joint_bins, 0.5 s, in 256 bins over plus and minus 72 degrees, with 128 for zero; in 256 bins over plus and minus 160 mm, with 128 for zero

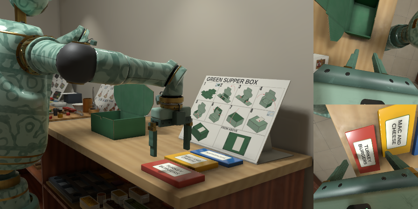R joints 118 101 -115 110 116 -100 -48, 343 -533 77, 0 2 -100, 100 -5 0, 110. L joints 100 58 -68 108 148 -116 1, 462 228 262, -1 -35 -94, -100 4 0, 40. Torso joints 267. Base. Camera -249 -1223 327, 61 78 -13, 79 -62 0

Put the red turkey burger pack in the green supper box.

127 128 127 127 126 132 124 255 128 128 128 128 128 128 128 94 128 128 128 128
